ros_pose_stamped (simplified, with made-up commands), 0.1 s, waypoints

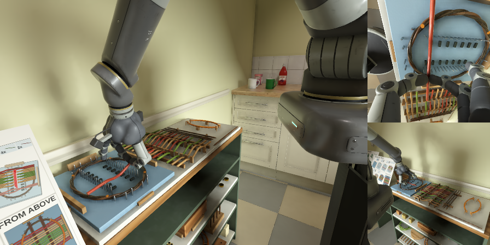R 588 24 93, 11 -26 -96, 91 -36 20, 1, tips 0 -13 158, 30 95 176, 0 11 160, -30 95 176. Base. Camera 309 518 390, 20 -93 -31, -98 -20 -4
pose: {position: {x: 0.5884, y: 0.0237, z: 0.0931}, orientation: {x: 0.823, y: 0.551, z: -0.027, w: 0.138}}
gripper: {position: 0.0006}
thumb: {thumb_x: 0.0000, thumb_y: -0.0133, thumb_z: 0.1581}
index: {index_x: 0.0303, index_y: 0.0955, index_z: 0.1758}
middle: {middle_x: 0.0000, middle_y: 0.0106, middle_z: 0.1604}
ring: {ring_x: -0.0303, ring_y: 0.0947, ring_z: 0.1760}
base: {forward: 0.0000, left: 0.0000, turn_left: 0.000}

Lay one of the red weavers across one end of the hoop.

pose: {position: {x: 0.5918, y: 0.0292, z: 0.0783}, orientation: {x: 0.821, y: 0.553, z: -0.024, w: 0.138}}
gripper: {position: 0.0000}
thumb: {thumb_x: 0.0000, thumb_y: -0.0083, thumb_z: 0.1548}
index: {index_x: 0.0303, index_y: 0.0951, index_z: 0.1760}
middle: {middle_x: 0.0000, middle_y: 0.0032, middle_z: 0.1565}
ring: {ring_x: -0.0303, ring_y: 0.0948, ring_z: 0.1760}
